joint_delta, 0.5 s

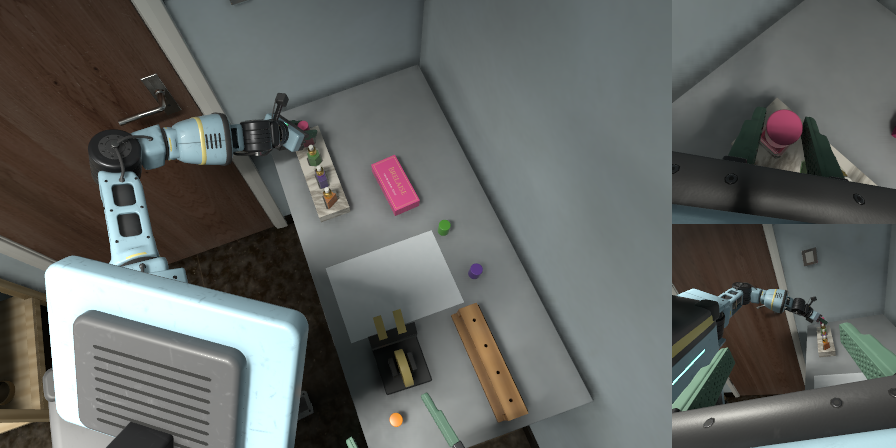R joints 75 31 -22 121 -64 65 -21, 379 -51 443, -15 99 -7, 99 15 -2, 110. L joints 81 97 -86 95 -130 30 58, 437 700 87, 58 35 -73, 51 -86 -1, 38. Torso joints 438. Base. Camera 388 -40 1171, 3 38 -92, 94 -34 -11

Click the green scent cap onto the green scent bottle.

R499500500500500500499500 L509519535523543537456500 B500500500
